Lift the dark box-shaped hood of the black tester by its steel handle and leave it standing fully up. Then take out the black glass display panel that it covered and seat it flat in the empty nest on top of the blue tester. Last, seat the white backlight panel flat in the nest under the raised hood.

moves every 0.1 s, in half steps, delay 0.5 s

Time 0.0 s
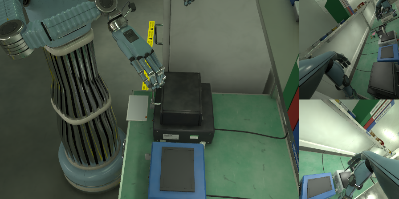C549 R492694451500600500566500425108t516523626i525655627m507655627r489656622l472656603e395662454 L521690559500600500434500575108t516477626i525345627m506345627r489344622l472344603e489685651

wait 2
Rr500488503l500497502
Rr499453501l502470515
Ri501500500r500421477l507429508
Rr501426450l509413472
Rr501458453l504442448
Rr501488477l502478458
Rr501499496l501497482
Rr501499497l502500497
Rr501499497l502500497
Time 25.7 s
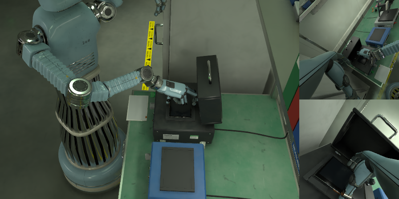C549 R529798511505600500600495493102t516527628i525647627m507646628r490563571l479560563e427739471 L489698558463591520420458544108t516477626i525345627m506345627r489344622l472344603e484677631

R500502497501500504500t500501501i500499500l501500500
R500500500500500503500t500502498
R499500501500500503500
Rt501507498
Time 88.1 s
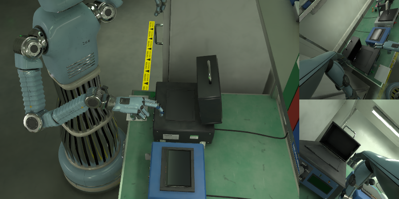C549 R489789487533594498594467495108t516526627i526652627m507652628r491563572l479560563e372792480 L489698558463591520421458544108t516477626i525345627m506345627r489344622l472344603e484678631

R469542586
R476566570500498506500
R483584546
R490592527
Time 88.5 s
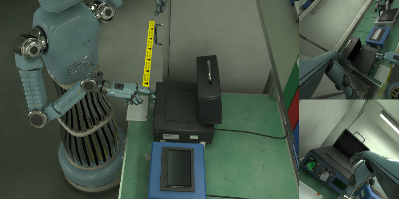C549 R479792512527596498596473495108t516526627i526652627m507652628r491563572l479560563e371800496 L489698558463591520421458544108t516477626i525345627m506345627r489344622l472344603e484678631

R493586515501498501500
R496572510
R497556508
R497538506
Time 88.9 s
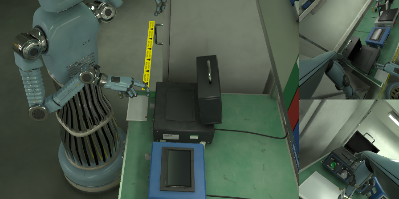C549 R474803526524597498597476495108t516526627i526652627m507652628r491563572l479560563e365804506 L489698559463591520421458544108t516477626i525345627m506345627r489344622l472344603e484678631

hold
R499504499
hold
hold
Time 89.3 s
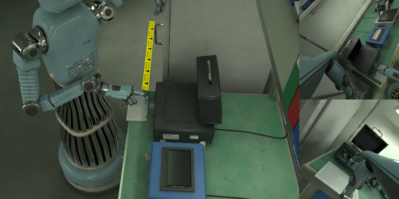C549 R473822530523597499597477496108t516526627i526652627m507652628r491563572l479560563e354804513 L489698558463591520420458544108t516477626i525345627m506345627r489344622l472344603e484678631

R503508500
R504518502500500497500
R507520502
R510518502500502497500
R514514500
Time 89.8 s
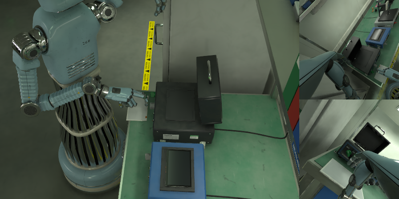C549 R472824530523597499597477496108t516526627i526652627m507652628r491563572l479560563e353804513 L489698558463591520420458544108t516477626i525345627m506345627r489344622l472344603e484678631

R513514499500500497500
R507512499
R503510500
R500506500499500499500
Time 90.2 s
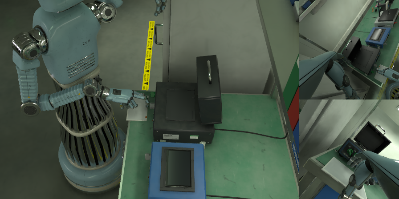C549 R473827530524597499597476496108t516526627i526652627m507652628r491563572l479560563e353804514 L489698558463591520420458544108t516477626i525345627m506345627r489344622l472344603e484678631

hold
R499502501
hold
Rt500505500i500494500m500494500
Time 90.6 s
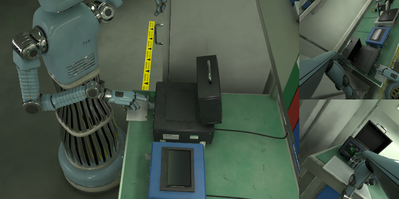C549 R476830530526597499597474495108t516526627i526652627m507652628r491563572l479560563e354804516 L489698558463591520420458544108t516477626i525345627m506345627r489344622l472344603e484678631

Rt500507502i500488500m500488500
R497500500t500511500i500488500m500488500
Rt500513500i500488500m500487500
Rt500505502i499499501m500499501
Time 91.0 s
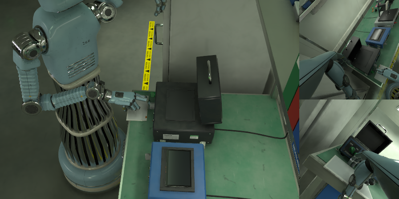C549 R476831530527596498596473495108t516526627i526652627m507653627r491563572l479560563e354804516 L489698558463591520420458544108t516477626i525345627m506345627r489344622l472344603e484678631

Rt500498501i499497501m500498501r500500498l501500499
Rm500499501r500500497l501500497
Rt500502500i500496501r500500497
R499506499i500497501r500500497l500500497
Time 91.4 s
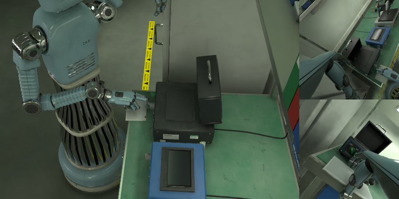C549 R476831530527596498596473495092t516535628i526642627m507643626r491563572l479560563e354804516 L489698558463591520420458544108t516477626i525345627m506345627r489344622l472344603e484678631

Rt500505501m500496501r499500497l500500497
R496506498t500504501i500495501m500494501r499500497
Rt500505501r499501497l501501497
R496506498
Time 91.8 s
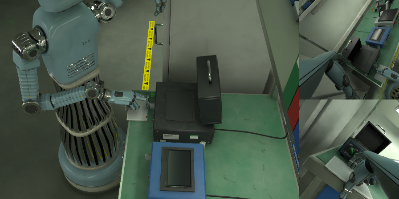C549 R476830530528596498596472495096t516531628i525642627m507644627r491563569l480561560e354804516 L489698558463591520420458544108t516477626i525345627m506345627r489344622l472344603e484678631

Rt500505501i500493502m500493501r500501497l501500498
R494506500
Rt500505501m500491501r500501497l501500498
R496506498t500505501i499492502
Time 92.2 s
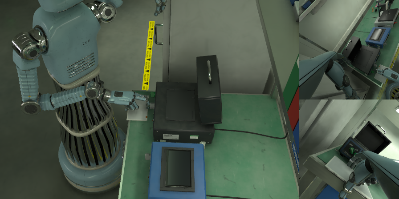C549 R476830530528596498596472495093t516534629i526642627m507645627r490563565l479561557e353804516 L489698558463591520420458544108t516477626i525345627m506345627r489344622l472344603e484678631

hold
Rt500506500i499492501m500491500r499501498l500500498
hold
Rt500507501i499491501m500490501r499501498
R497504500
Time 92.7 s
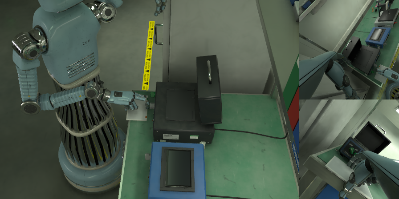C549 R475830530528596498596472495091t516535630i526642627m507644627r491563563l479561555e353804517 L489698558463591520420458544108t516477626i525345627m506345627r489344622l472344603e484678631

R497500500501500504500r500501498l500501498
R497494500
R497488500500500506500
R499484499
